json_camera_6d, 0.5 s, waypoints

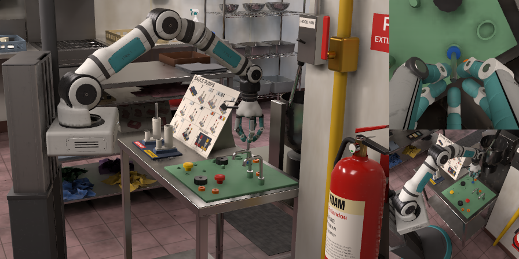R 207 31 2150, 0 96 28, 90 -12 42, 22, tips 0 -19 146, 18 -6 146, 11 15 146, -11 15 146, -18 -6 146. Base. Camera 756, 0 -96 -28
{"arm": {"position": [0.207, 0.031, 2.150], "rotation": [-0.436, -0.255, 0.863, 0.900, -0.121, 0.419], "gripper": 0.022, "thumb": [0.000, -0.019, 0.146], "index": [0.018, -0.006, 0.146], "middle": [0.011, 0.015, 0.146], "ring": [-0.011, 0.015, 0.146], "little": [-0.018, -0.006, 0.146]}, "base": [0.000, 0.000, 0.000]}

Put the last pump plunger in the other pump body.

{"arm": {"position": [0.207, 0.045, 2.154], "rotation": [-0.436, -0.256, 0.863, 0.900, -0.122, 0.419], "gripper": 0.000, "thumb": [0.000, -0.009, 0.147], "index": [0.010, -0.003, 0.147], "middle": [0.006, 0.008, 0.147], "ring": [-0.006, 0.008, 0.147], "little": [-0.010, -0.003, 0.146]}, "base": [0.000, 0.000, 0.000]}
